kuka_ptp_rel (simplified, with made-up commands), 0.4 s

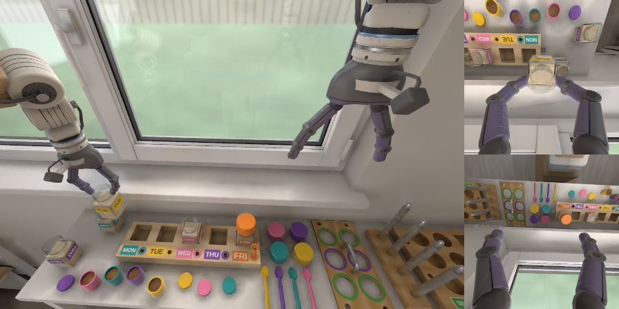R joints 147 8 -119 83 -84 56 63, 375 -164 445, 0 0 -100, 0 100 0, 126, tips 0 -74 146, 0 74 147. L joints 121 40 -126 85 -77 23 44, 437 380 250, 0 1 -100, -5 100 1, 43, tips 0 30 146, 0 -29 147. Torso joints 522. Base. Camera 107 6 645, 79 4 -61, 5 -100 0

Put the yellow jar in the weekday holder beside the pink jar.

R: PTP_REL {A1 -0.06, A2 -0.07, A3 0.05, A4 -0.01, A5 0.02, A6 -0.03, A7 0.09}
L: PTP_REL {A1 -7.27, A2 -7.19, A3 5.42, A4 4.82, A5 4.00, A6 -5.05, A7 14.49}
L: GRIP(28.4)
